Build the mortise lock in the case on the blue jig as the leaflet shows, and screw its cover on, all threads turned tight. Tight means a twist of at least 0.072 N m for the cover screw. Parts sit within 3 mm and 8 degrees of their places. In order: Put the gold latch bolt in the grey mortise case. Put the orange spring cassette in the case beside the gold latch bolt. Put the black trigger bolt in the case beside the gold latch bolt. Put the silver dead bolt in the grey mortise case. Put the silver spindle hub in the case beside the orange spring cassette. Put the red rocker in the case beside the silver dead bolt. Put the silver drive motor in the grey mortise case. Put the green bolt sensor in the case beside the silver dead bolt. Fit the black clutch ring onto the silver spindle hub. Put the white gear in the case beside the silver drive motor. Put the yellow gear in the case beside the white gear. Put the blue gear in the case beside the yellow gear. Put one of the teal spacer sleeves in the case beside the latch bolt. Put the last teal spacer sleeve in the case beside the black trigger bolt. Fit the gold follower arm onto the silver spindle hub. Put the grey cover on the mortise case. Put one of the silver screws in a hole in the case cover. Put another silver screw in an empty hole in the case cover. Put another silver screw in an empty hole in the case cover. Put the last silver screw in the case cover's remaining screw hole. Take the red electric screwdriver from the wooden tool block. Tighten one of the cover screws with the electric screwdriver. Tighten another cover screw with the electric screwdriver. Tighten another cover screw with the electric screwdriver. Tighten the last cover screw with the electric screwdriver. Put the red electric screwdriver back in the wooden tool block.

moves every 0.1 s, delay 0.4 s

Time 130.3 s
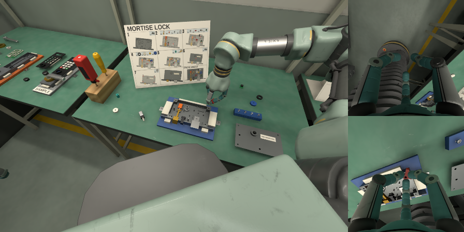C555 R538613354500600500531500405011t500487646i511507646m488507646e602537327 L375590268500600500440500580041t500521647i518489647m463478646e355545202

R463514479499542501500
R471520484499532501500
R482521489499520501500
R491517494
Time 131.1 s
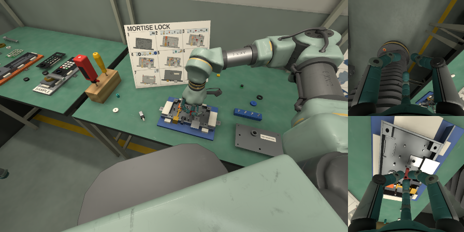C555 R516619343499600499448499415010t500487646i511507646m488507646e585546338 L375590268500600500440500580041t500521647i518489647m463478646e355545202

Ri497498499m503497498
hold
hold
hold
hold
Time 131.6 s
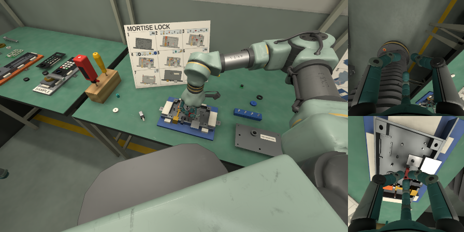C555 R515621342499600500447499415010t500487646i511507646m488507646e585547338 L375590268500600500440500580041t500521647i518489647m463478646e355545202

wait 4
R501499500500501500500
R501500500500503500500
hold
R501501499
R501502499
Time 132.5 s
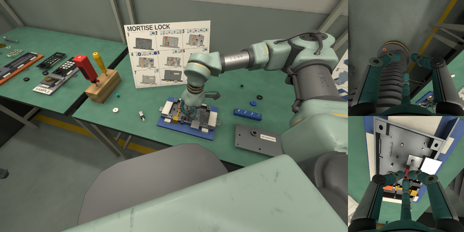C555 R515621342499600500447500415010t500487646i511507647m488506646e585547338 L375590268500600500440500580041t500521647i518489647m463478646e355545202

R501503499500501501500
R501505499
R501505499e498500501
R501505499e498500501 Le499501503
